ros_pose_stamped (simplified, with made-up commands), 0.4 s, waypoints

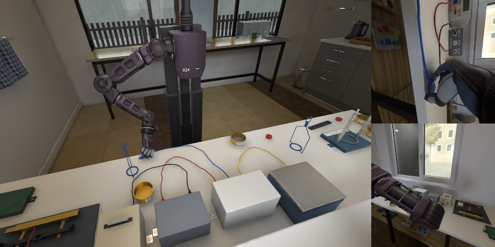R 352 -321 2, 25 -57 -79, 92 39 1, 6, tips 15 24 91, 17 49 92, 5 37 57, -8 33 52, -17 33 47. Base. Camera 973 -239 616, -79 18 -58, 25 97 -4
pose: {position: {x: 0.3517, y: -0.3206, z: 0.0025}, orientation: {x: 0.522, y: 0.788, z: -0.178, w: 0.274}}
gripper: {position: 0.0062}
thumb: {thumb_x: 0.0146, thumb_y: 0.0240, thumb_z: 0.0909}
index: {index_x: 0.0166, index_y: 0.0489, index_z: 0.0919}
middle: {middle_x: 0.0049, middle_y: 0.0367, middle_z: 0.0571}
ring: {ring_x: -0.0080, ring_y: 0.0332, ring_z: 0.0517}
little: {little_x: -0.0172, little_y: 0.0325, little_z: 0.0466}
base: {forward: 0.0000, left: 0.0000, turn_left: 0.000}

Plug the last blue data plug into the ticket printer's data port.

pose: {position: {x: 0.3532, y: -0.3200, z: 0.0205}, orientation: {x: 0.513, y: 0.795, z: -0.177, w: 0.273}}
gripper: {position: 0.0000}
thumb: {thumb_x: 0.0149, thumb_y: 0.0306, thumb_z: 0.0874}
index: {index_x: 0.0173, index_y: 0.0390, index_z: 0.0868}
middle: {middle_x: 0.0056, middle_y: 0.0367, middle_z: 0.0537}
ring: {ring_x: -0.0079, ring_y: 0.0331, ring_z: 0.0491}
little: {little_x: -0.0172, little_y: 0.0326, little_z: 0.0443}
